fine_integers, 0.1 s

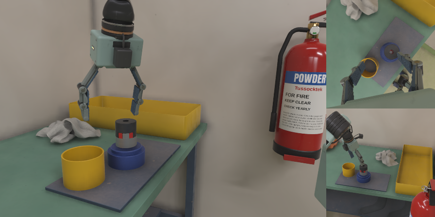R 457 -320 157, 18 -25 -95, -80 -60 0, 108. Camera 272 203 284, 11 -97 -21, -99 -12 2
45740,-31957,15683,26551,-13349,4210,10786

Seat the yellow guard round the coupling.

48246,-28162,15379,27699,-11431,4188,10874
